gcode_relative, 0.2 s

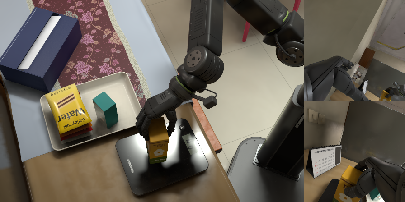R 490 -454 170, 40 10 -91, 58 -80 17, 40, tips 13 11 105, 17 64 105, 3 64 105, -10 63 102, -23 74 92. L 401 73 271, 7 -99 -13, -93 -2 -37, 81, tips 13 10 103, 18 -89 104, 3 -89 105, -11 -90 102, -24 -88 86. Camera 867 -301 1024, -46 -20 -86, -40 92 0

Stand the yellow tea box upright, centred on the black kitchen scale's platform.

T1 G91 G1 X0.0 Y0.7 Z-13.4 A-0.1 B-0.1 C0.6 S25.5
